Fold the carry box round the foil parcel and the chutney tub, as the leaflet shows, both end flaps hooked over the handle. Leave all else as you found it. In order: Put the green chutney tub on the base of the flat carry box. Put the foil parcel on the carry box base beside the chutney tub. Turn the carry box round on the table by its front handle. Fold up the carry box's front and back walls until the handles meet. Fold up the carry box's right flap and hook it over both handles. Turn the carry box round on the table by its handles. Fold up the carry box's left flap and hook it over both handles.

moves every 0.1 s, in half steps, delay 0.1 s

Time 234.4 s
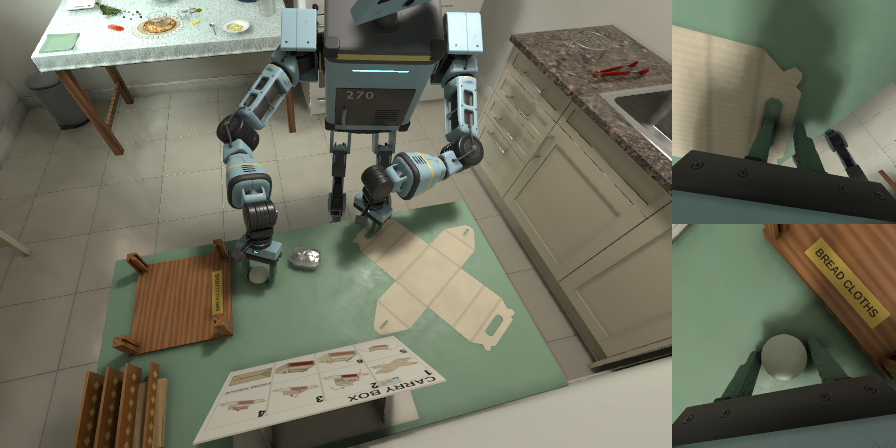C555 R449716349490593464404500526063e429665442 L530718396500600500428500569028e597671432

R500498500500500500497 L465502534
L455502543
R497500500500500500497 L451502548
L450502550
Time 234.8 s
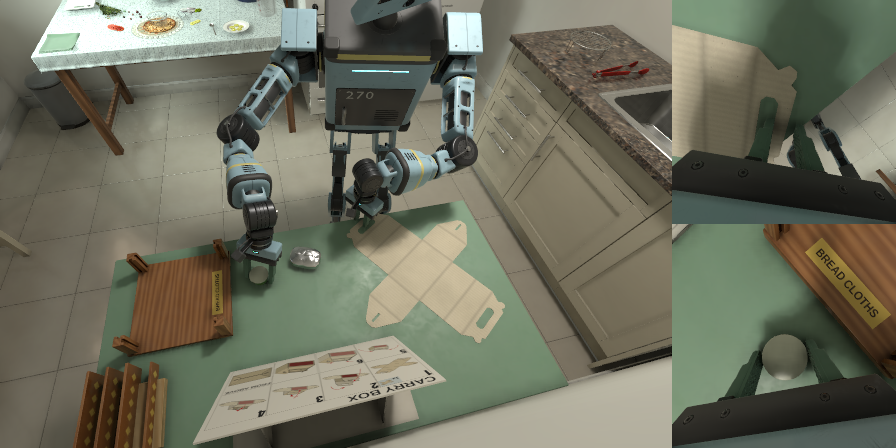C555 R449716349490593464404500526057e429665442 L522718404500600500428500569029e592672433

R500500500500500500497 L451502548
L455502543
R500500500500500500497 L465502534498500499497
L484506515493500492497
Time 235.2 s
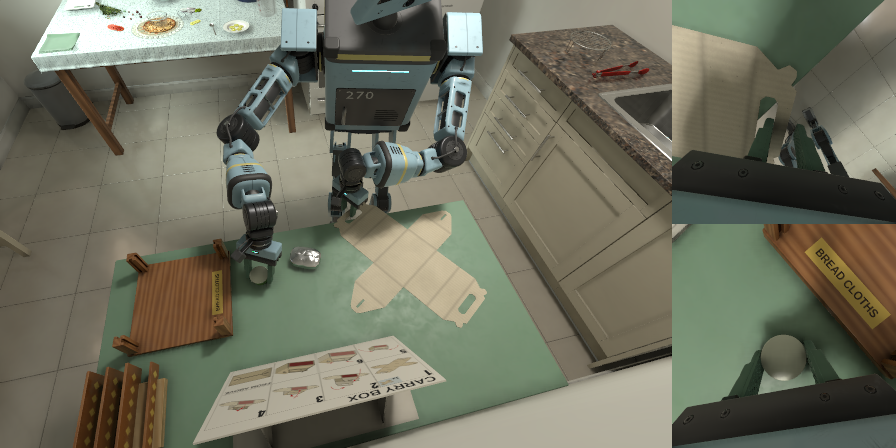C555 R449716349490593464404500526053e429665442 L513719413501600499428501569027e585674435

R500500500500500500497 L498510503485500486497
R500500500500500500497 L502514497482500481500e479480494
R500500500500500500497 L502512497482500481497e477470490
L502506497488500489500e488478493
